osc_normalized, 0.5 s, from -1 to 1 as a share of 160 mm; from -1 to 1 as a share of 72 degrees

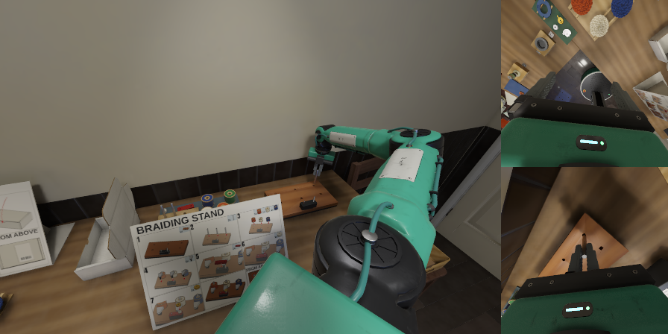R 304 -875 112, 0 0 -100, -98 -22 0, 9. L 624 336 376, 0 0 -100, 0 -100 0, 110. Base. Head -53 35. Camera 107 -72 681, 49 -65 -58, -80 -60 0

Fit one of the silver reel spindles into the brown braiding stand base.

[0.010, 0.001, -0.081, 0.004, -0.001, -0.006, 1.00, 0.000, 0.000, 0.000, 0.000, 0.000, 0.000, -1.00, 0.000, 0.000, 0.000, 0.000, 0.000]
